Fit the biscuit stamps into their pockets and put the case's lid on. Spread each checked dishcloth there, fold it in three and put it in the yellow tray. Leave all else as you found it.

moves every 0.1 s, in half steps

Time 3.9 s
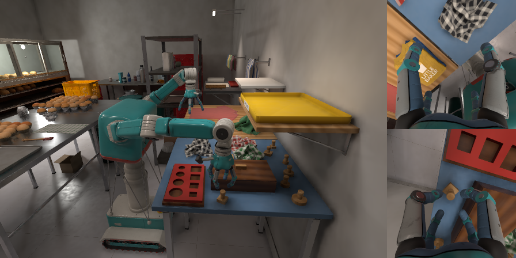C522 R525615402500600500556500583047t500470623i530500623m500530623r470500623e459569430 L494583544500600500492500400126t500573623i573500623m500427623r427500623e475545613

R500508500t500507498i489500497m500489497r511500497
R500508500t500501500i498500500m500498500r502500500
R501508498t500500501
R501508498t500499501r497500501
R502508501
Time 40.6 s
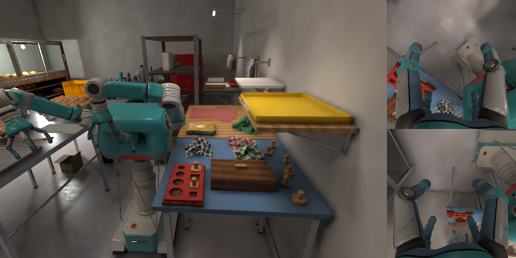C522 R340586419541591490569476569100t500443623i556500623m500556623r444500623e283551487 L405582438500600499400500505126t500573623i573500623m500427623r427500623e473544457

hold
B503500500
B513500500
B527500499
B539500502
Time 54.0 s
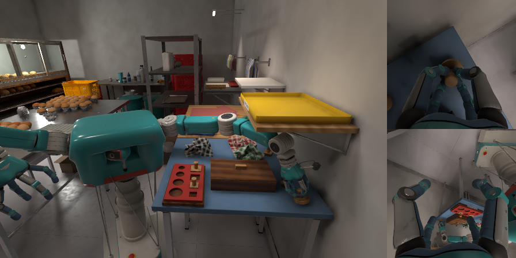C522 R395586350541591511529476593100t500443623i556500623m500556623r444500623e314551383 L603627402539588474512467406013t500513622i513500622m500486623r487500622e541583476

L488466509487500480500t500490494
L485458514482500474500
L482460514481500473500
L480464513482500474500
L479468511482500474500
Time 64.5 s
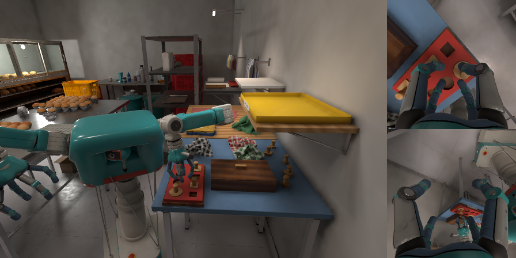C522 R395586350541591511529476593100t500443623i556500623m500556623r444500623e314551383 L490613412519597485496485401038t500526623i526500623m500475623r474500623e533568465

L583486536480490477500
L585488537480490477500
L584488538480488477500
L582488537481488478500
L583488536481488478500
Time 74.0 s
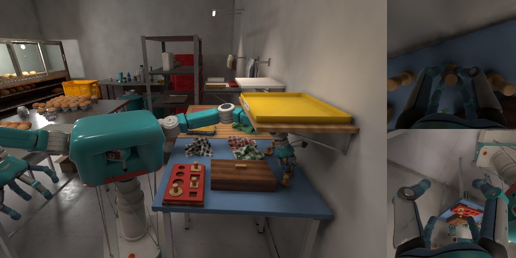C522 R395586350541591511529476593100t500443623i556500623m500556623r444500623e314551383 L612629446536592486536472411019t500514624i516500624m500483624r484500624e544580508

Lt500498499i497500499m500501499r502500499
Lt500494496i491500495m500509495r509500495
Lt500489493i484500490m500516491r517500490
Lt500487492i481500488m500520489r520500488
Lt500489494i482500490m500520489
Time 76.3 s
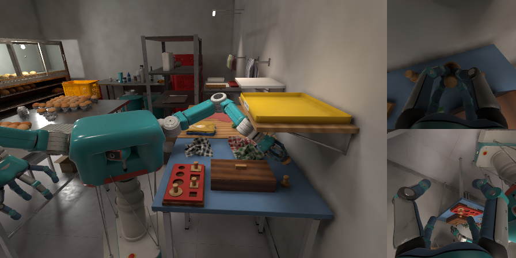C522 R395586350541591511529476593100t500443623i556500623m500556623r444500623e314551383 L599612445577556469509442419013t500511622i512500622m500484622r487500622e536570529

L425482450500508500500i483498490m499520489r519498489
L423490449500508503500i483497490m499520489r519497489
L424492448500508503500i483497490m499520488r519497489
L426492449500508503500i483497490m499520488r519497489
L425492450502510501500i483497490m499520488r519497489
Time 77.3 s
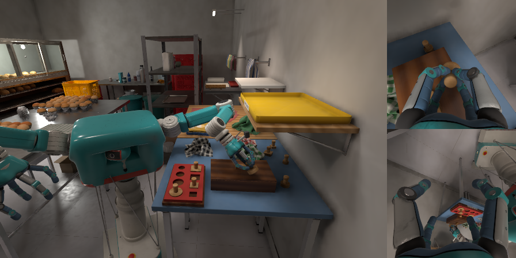C522 R395586350541591511529476593100t500443623i556500623m500556623r444500623e314551383 L555609423564566461503447415013t500511622i512500622m500485622r487500622e543575513

L408494496511504516500i483497490m499520488r519497489
L408494496511504516500i483497490m499520488r519497489
L409494494510504517500i483497490m499520488r519497489
L411496495510504517500i483496490m499520489r519497489e499494444
L407496497511506516500i483496490m499520489r519496489
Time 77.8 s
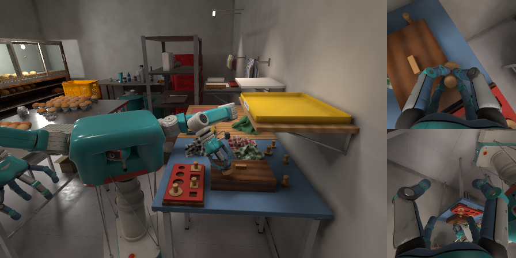C522 R395586350541591511529476593100t500443623i556500623m500556623r444500623e314551383 L529609421551579466507457410013t500511622i512500622m500485622r487500622e544576499

L409496501511506516500i483496490m499520489r519496489
L409500504511506516500i483496490m499520488r519496488
L407500507512506517500i483496490m499521488r519496488e488488440
L408500508512504517500i483496490m499521488r519496488e482476444
L410500510512504517500i483496490m499520489r519496489e478472446
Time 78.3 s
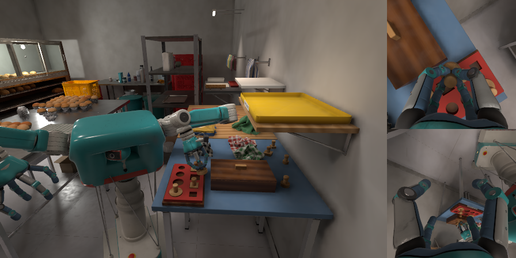C522 R395586350541591511529476593100t500443623i556500623m500556623r444500623e314551383 L503609423537589473508468406013t500511622i512500622m500485622r487500622e541573482

L410502510512506517500i483496490m499520489r519496489e475472446
L410504510512506517500i483496490m499520488r519496489e475482443
L417518507512504517500i483496490m499521488r519496489
L431534505512504517500i483496490m499521488r519496489
L459542504509502514500i483496490m499520488r519496488
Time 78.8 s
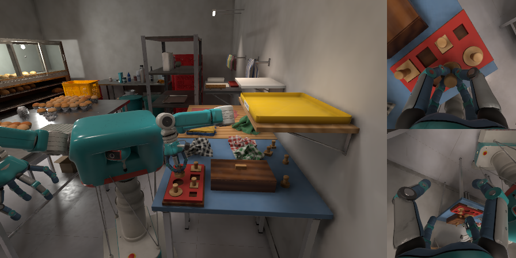C522 R395586350541591511529476593100t500443623i556500623m500556623r444500623e314551383 L482616424522596483507481402013t500511622i512500622m500485622r487500622e534570467

L488540503506500509500t500492495i483496490m499520488r519496488
L500522503i483496490m498521488r519496488
Li483496490m498521488r519496488
L499498502i484496490m498521488r519496489
Li484496490m498520488r519496489
L500498500502500501500t500492496i484496490m498520488r519496489
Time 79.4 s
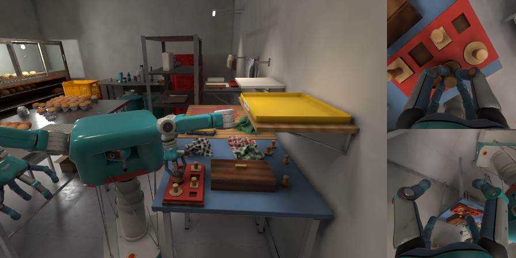C522 R395586350541591511529476593100t500443623i556500623m500556623r444500623e314551383 L481620425519597484508482402013t500511622i512500622m500485622r487500622e535574466

L501498498503500502500i484496491m498520488r519496489
L501502498506500505500i484495491m498520488r519496489
L501506498510500507500i484495491m498521488r519496489
L501506496511500508500i484495491m498521488r519495489
L501504496510500507500i484495491m498520488r519495489
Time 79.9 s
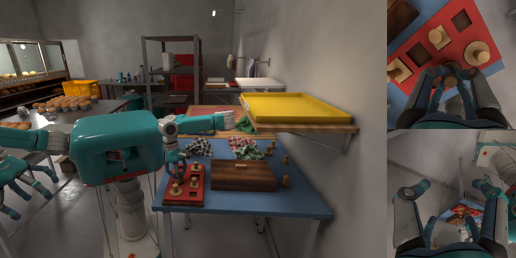C522 R395586350541591511529476593100t500443623i556500623m500556623r444500623e314551383 L482622424514599491509490401013t500511622i512500622m500485622r487500622e535576466

L501504498508500506500i484495491m498520488r519495489
Li484495491m498520488r519495489
Li484495491m498521488r519495489
Li484495491m498521488r519495489
Li484495491m498520488r519495489
Li484495491m498520488r519495489
L499498502499500502500i484495491m498520488r519495489
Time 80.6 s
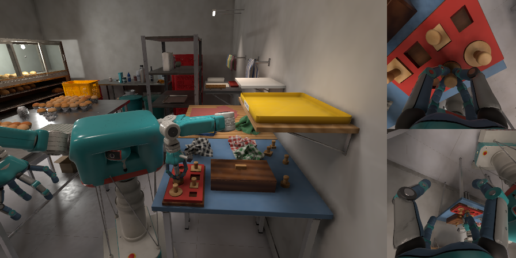C522 R395586350541591511529476593100t500443623i556500623m500556623r444500623e314551383 L482623424511599495509494401013t500511622i512500622m500485622r487500622e536577466

L499500502498500503500i484495491m498521488r519495489
L499504502i484495491m498521488r519495489
L499506502i484495491m498520488r519495489
L499506502i484495491m498520488r519495489
L499506502i484495491m498521488r519495489
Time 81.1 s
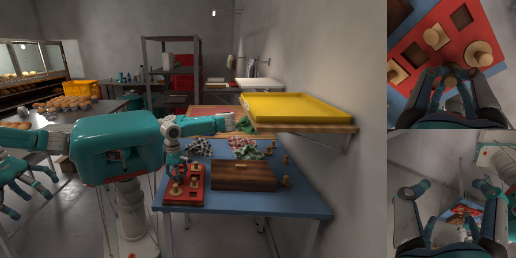C522 R395586350541591511529476593100t500443623i556500623m500556623r444500623e314551383 L482624423510599494509493401013t500511622i512500622m500485622r487500622e536578467

L500506503i484495491m498521488r519495489
L500508503i484495491m498521488r519495489
L499508502i484495491m498520488r519495489
L499508502t500493496i484495491m498521488r519495489
L499498502i484495491m498520488r519495489
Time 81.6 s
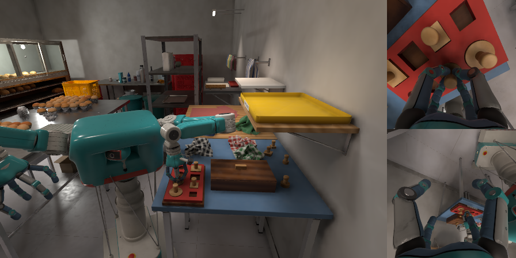C522 R395586350541591511529476593100t500443623i556500623m500556623r444500623e314551383 L482626424510599493509493401013t500511622i512500622m500485622r487500622e536579467

Li484495491m498520488r518495489
Li484495491m498520488r519495489
Li485495491m498520488r519495489
Li485495491m498520488r519495489
Li485494491m498520488r519495489
Lt500493497i485496492m498519489r518496490
Lt500497499i493497497m499510496r509497496
Lt500501500i500500501m500500501r500500501
Lt500502500i501500500m500499500r499500500
Lt500503499i502500499m500498499r497500499
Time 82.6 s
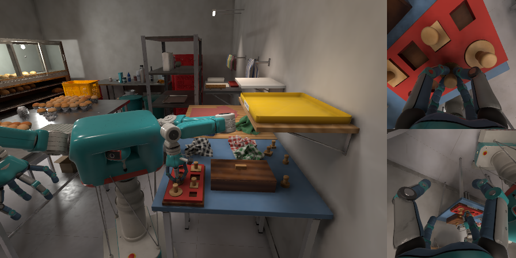C522 R395586350541591511529476593100t500443623i556500623m500556623r444500623e314551383 L482626424510599494509493401017t500513622i514500623m500483623r485500623e536579467

Lt500503500i503500499m500497499r497500499
Lt500508500i508500500m500492500r493500500
Lt500508501m500493501
Li506500501m500497501r495500501
hold
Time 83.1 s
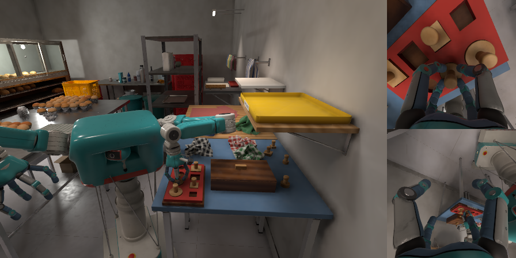C522 R395586350541591511529476593100t500443623i556500623m500556623r444500623e314551383 L482626424510599494509493401032t500522623i522500623m500477623r478500623e536579467

hold
Lt500501500
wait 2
L499478502
L502456501
L512438501497500498500
L526432499495498494500
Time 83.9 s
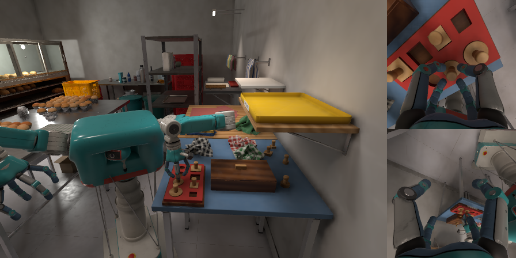C522 R395586350541591511529476593100t500443623i556500623m500556623r444500623e314551383 L483618424511599493509492401033t500523623i523500623m500477623r477500623e536575468

L551450499491494486500
L572474494486492479500
L585486494481490476500
L586490495482490474500
L586490495484492475500
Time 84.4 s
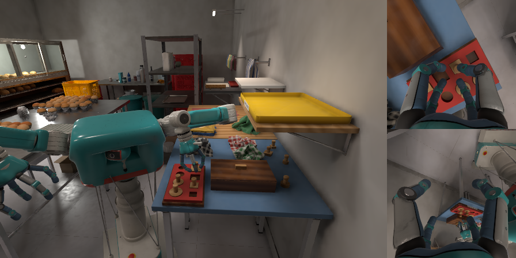C522 R395586350541591511529476593100t500443623i556500623m500556623r444500623e314551383 L502611422530594481514476404033t500523623i523500623m500477623r477500623e540572479

L585492494483492477500
L585492494481490476500
L588492494484490475500
L588492496485490476500
L588496499486490479500e505502546
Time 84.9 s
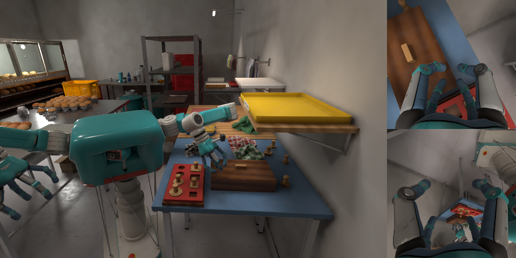C522 R395586350541591511529476593100t500443623i556500623m500556623r444500623e314551383 L527609419552581472515459410033t500523623i523500623m500477623r477500623e543574492

L587498501487488480500e503498542
L588500504492486481500
L586502505493486482500
L588504506493486482500
L586502505492486484500
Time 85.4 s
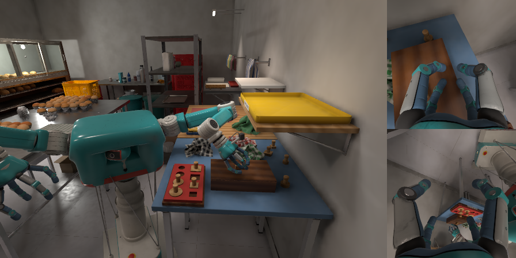C522 R395586350541591511529476593100t500443623i556500623m500556623r444500623e314551383 L552609420568568473518449416033t500523623i523500623m500477623r477500623e543575501

L588502506492484484500
L587504508495484486500
L586506510496484492500
L586506512498484499500
L586508515501482506500
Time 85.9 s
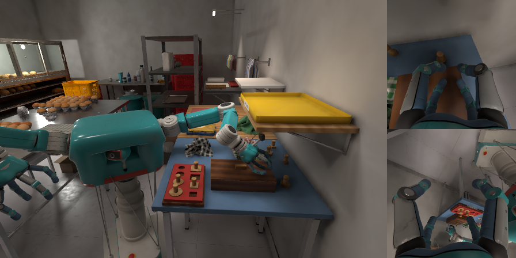C522 R395586350541591511529476593100t500443623i556500623m500556623r444500623e314551383 L577611422577561482525444421033t500523623i523500623m500477623r477500623e544577504

L582512514502482511500
L573518510502484517500
L560522508503488522500
L548522503502490527500
L534518501502494524500e501504473
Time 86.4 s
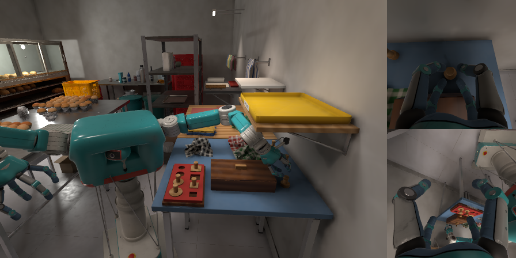C522 R395586350541591511529476593100t500443623i556500623m500556623r444500623e314551383 L595617425567574494546453425033t500523623i523500623m500477623r477500623e545580499

L522512501502496517500e499500482
L510504503501498508500
hold
hold
hold
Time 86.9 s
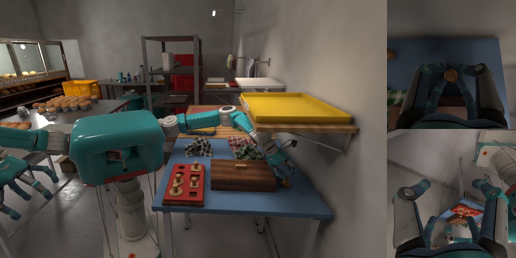C522 R395586350541591511529476593100t500443623i556500623m500556623r444500623e314551383 L598619425560580496551457425033t500523623i523500623m500477623r477500623e545580496

L499498502500500503500
L499502502500500507500
L500506500500500510500
L502508501500500510500
L502508501500500510500
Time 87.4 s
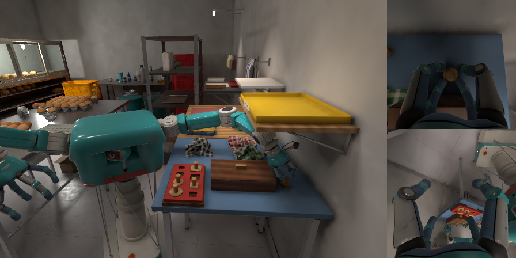C522 R395586350541591511529476593100t500443623i556500623m500556623r444500623e314551383 L598622425554584496554461425033t500523623i523500623m500477623r477500623e545581495

L500508503500500513500
L502508504500500513500
L502508504502500511500
L500508503502500511500
L502506501502500511500
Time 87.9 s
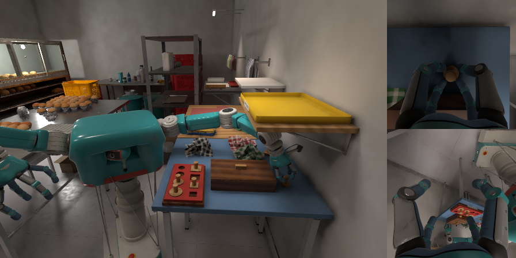C522 R395586350541591511529476593100t500443623i556500623m500556623r444500623e314551383 L599625425544590497558469425033t500523623i523500623m500477623r477500623e545582493

L502506501500500510500
L500508503500500510500
L500508503500500513500
L500508503500500513500
L502508501500500510500
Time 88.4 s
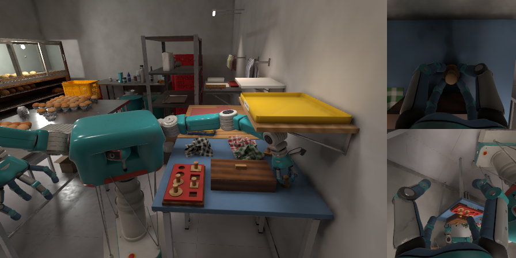C522 R395586350541591511529476593100t500443623i556500623m500556623r444500623e314551383 L599628425534594497561475425033t500523623i523500623m500477623r477500623e544583490

L500506503501500508500
hold
hold
hold
Lt500496500i495500500m500505500r505500500
hold
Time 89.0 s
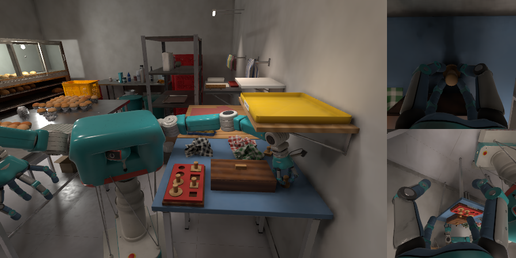C522 R395586350541591511529476593100t500443623i556500623m500556623r444500623e314551383 L599629425531595497561478424031t500522623i522500623m500478623r478500623e544584488

Lt500496500i495500500m500505500r505500500
Lt500496500i495500500m500505500r506500500
Lt500496500i495500500m500505500r505500500
Lt500496500i495500500m500505500r506500500
Lt500496500i499500499m500501499r501500499
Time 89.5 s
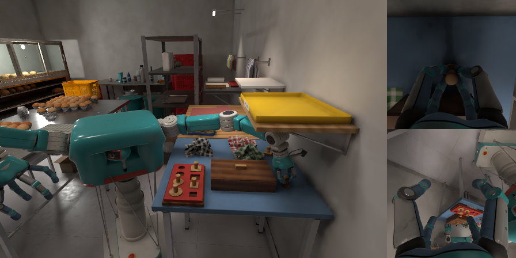C522 R395586350541591511529476593100t500443623i556500623m500556623r444500623e314551383 L599629425531595497561478424019t500516623i516500624m500484624r485500624e544584488

Lt500498499i495500497m500505497r506500497
Lt500493496i487500493m500513493r513500493
Lt500489493i481500490m500519490r519500489
Lt500489494i482500490m500519490r519500489
Lm500518490
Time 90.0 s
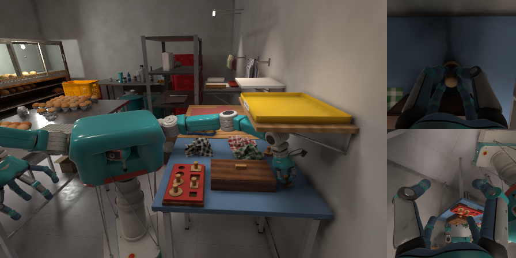C522 R395586350541591511529476593100t500443623i556500623m500556623r444500623e314551383 L599629425531595497561478424013t500513622i513500622m500487622r487500622e544584488

Lt500492496i485500492m500515492r516500491
Lt500494497i488500494m500512494r513500493
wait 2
L497492500499500492500
L496484502499500484500
L493476502498498476500
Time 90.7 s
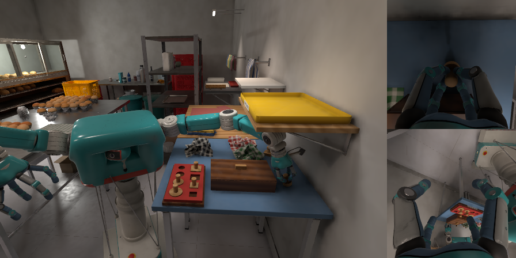C522 R395586350541591511529476593100t500443623i556500623m500556623r444500623e314551383 L599627426539592497560473425013t500513622i513500622m500487622r487500622e544583490

L489472502497500470500
L486470502497500468500
L485470504497500468500
L483470502497500468500
L482468501497500468500
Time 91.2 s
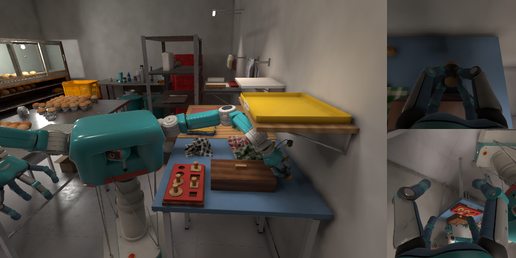C522 R395586350541591511529476593100t500443623i556500623m500556623r444500623e314551383 L595619426565576495548453426013t500513622i513500622m500487622r487500622e545580499

L479470501498500466500
L476472502499500469500
L468472499498506473500
L456472495499512479500
L436478492500520490500
